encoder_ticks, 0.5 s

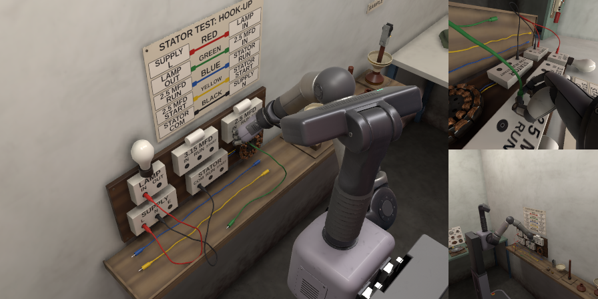R joints 143 14 -19 102 -102 45 -16, 560 -247 218, 73 -12 -68, 0 98 -18, 2, tips 16 29 91, 16 49 92, 6 38 53, -8 36 46. Torso joints 822. Base. Camera -167 515 1181, 52 -50 -70, -70 -71 -1
3673,2208,1837,3205,893,2555,1867,2,16,29,91,16,49,92,6,38,53,-8,36,46,822,0,0,2048

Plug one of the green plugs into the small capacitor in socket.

3648,2204,1839,3162,886,2564,1892,0,20,58,66,23,20,65,6,37,53,-8,36,47,822,0,0,2048
